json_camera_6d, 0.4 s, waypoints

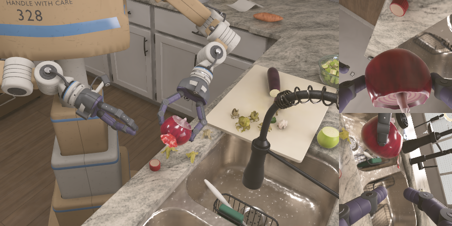R -94 38 800, 85 53 1, 22 -33 -92, 20, tips 0 -18 146, 0 18 147. L 18 39 855, -43 85 -29, 87 48 13, 72, tips 0 48 146, 0 -40 146. Camera 696, 0 -79 -62
{"right": {"position": [-0.094, 0.038, 0.800], "rotation": [0.478, -0.783, 0.397, 0.218, -0.331, -0.918], "gripper": 0.020, "thumb": [0.000, -0.018, 0.146], "index": [0.000, 0.018, 0.147]}, "left": {"position": [0.018, 0.039, 0.855], "rotation": [-0.254, 0.194, 0.948, 0.866, 0.483, 0.133], "gripper": 0.072, "thumb": [0.000, 0.048, 0.146], "index": [0.000, -0.040, 0.146]}}

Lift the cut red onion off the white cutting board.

{"right": {"position": [-0.088, 0.040, 0.802], "rotation": [0.479, -0.783, 0.397, 0.218, -0.332, -0.918], "gripper": 0.020, "thumb": [0.000, -0.018, 0.146], "index": [0.000, 0.018, 0.147]}, "left": {"position": [-0.012, 0.041, 0.852], "rotation": [-0.254, 0.218, 0.942, 0.847, 0.520, 0.108], "gripper": 0.057, "thumb": [0.000, 0.010, 0.137], "index": [0.000, 0.011, 0.126]}}
